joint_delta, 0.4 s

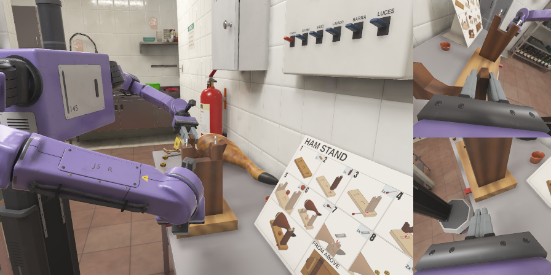R joints 78 59 78 87 117 73 -117, 488 -201 122, -15 73 -67, 98 20 0, 3. L joints 111 109 42 131 123 36 -76, 396 239 196, 45 -78 -44, -81 -56 17, 27. Torso joints 824. Base. Camera 652 -751 469, -19 95 -25, 98 19 -1

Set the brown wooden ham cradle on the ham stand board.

R500500500500500499500504 L507724423435538775001491
